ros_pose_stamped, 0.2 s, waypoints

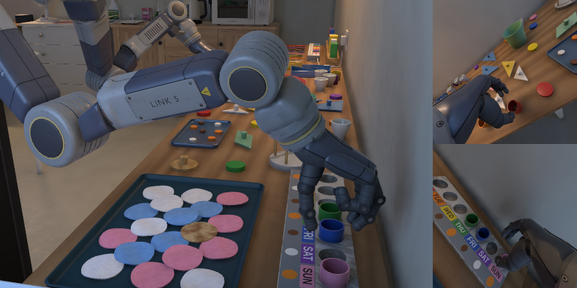R 678 -252 83, 0 0 -100, 94 35 0, 44, tips 15 17 125, 24 76 125, 7 76 125, -10 40 66, -21 39 60. L 313 550 74, 0 0 -100, -100 -1 0, 44, tips 15 -18 124, 24 -77 125, 6 -76 125, -10 -40 66, -21 -39 60. Base. Camera 646 -797 384, -21 91 -35, 97 22 -1
right_pose: {position: {x: 0.6779, y: -0.2521, z: 0.0831}, orientation: {x: 0.570, y: 0.822, z: 0.000, w: 0.002}}
right_gripper: {position: 0.0444}
right_thumb: {thumb_x: 0.0147, thumb_y: 0.0169, thumb_z: 0.1247}
right_index: {index_x: 0.0239, index_y: 0.0763, index_z: 0.1253}
right_middle: {middle_x: 0.0067, middle_y: 0.0763, middle_z: 0.1251}
right_ring: {ring_x: -0.0097, ring_y: 0.0403, ring_z: 0.0661}
right_little: {little_x: -0.0213, little_y: 0.0387, little_z: 0.0596}
left_pose: {position: {x: 0.3127, y: 0.5495, z: 0.0739}, orientation: {x: -0.710, y: 0.705, z: 0.000, w: 0.001}}
left_gripper: {position: 0.0436}
left_thumb: {thumb_x: 0.0152, thumb_y: -0.0179, thumb_z: 0.1241}
left_index: {index_x: 0.0237, index_y: -0.0766, index_z: 0.1253}
left_middle: {middle_x: 0.0061, middle_y: -0.0763, middle_z: 0.1250}
left_ring: {ring_x: -0.0096, ring_y: -0.0403, ring_z: 0.0660}
left_little: {little_x: -0.0209, little_y: -0.0394, little_z: 0.0598}
base: {forward: 0.0000, left: 0.0000, turn_left: 0.000}

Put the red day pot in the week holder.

right_pose: {position: {x: 0.6781, y: -0.2522, z: 0.0831}, orientation: {x: 0.570, y: 0.822, z: 0.000, w: 0.002}}
right_thumb: {thumb_x: 0.0148, thumb_y: 0.0170, thumb_z: 0.1248}
right_index: {index_x: 0.0239, index_y: 0.0764, index_z: 0.1252}
right_middle: {middle_x: 0.0068, middle_y: 0.0762, middle_z: 0.1252}
right_ring: {ring_x: -0.0097, ring_y: 0.0404, ring_z: 0.0656}
right_little: {little_x: -0.0207, little_y: 0.0393, little_z: 0.0598}
left_pose: {position: {x: 0.3122, y: 0.5514, z: 0.0536}, orientation: {x: -0.710, y: 0.705, z: 0.000, w: 0.001}}
left_gripper: {position: 0.0439}
left_thumb: {thumb_x: 0.0153, thumb_y: -0.0177, thumb_z: 0.1241}
left_index: {index_x: 0.0237, index_y: -0.0767, index_z: 0.1252}
left_middle: {middle_x: 0.0068, middle_y: -0.0765, middle_z: 0.1249}
left_ring: {ring_x: -0.0097, ring_y: -0.0399, ring_z: 0.0654}
left_little: {little_x: -0.0206, little_y: -0.0394, little_z: 0.0598}
